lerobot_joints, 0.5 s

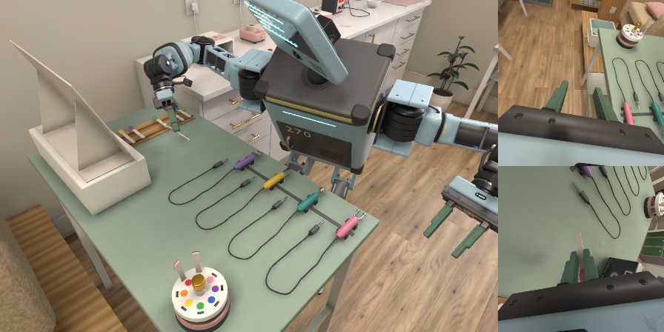R joints 118 117 -73 130 -54 69 -120, 332 -407 92, 35 52 -78, 64 48 60, 11. L joints 122 97 -66 124 -80 59 5, 475 401 172, 68 -32 -65, -43 -90 0, 47. Torso joints 307. Base. Camera 1007 271 685, -67 -39 -63, -50 86 0
{"right_j1.pos": 117.9, "right_j2.pos": 116.7, "right_j3.pos": -73.5, "right_j4.pos": 130.2, "right_j5.pos": -53.9, "right_j6.pos": 68.5, "right_j7.pos": -119.8, "right_grip.pos": 10, "left_j1.pos": 122.4, "left_j2.pos": 97.1, "left_j3.pos": -66.2, "left_j4.pos": 124.5, "left_j5.pos": -80.4, "left_j6.pos": 59.4, "left_j7.pos": 4.5, "left_grip.pos": 43, "t1.pos": 307.3, "forward.pos": 0.0, "left.pos": 0.0, "turn_left.pos": 0.0}

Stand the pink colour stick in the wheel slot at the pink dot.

{"right_j1.pos": 116.3, "right_j2.pos": 86.7, "right_j3.pos": -61.8, "right_j4.pos": 137.8, "right_j5.pos": -83.5, "right_j6.pos": 69.3, "right_j7.pos": -115.3, "right_grip.pos": 0, "left_j1.pos": 122.4, "left_j2.pos": 97.1, "left_j3.pos": -66.2, "left_j4.pos": 124.4, "left_j5.pos": -80.3, "left_j6.pos": 59.3, "left_j7.pos": 4.4, "left_grip.pos": 43, "t1.pos": 307.4, "forward.pos": 0.0, "left.pos": 0.1, "turn_left.pos": 0.0}
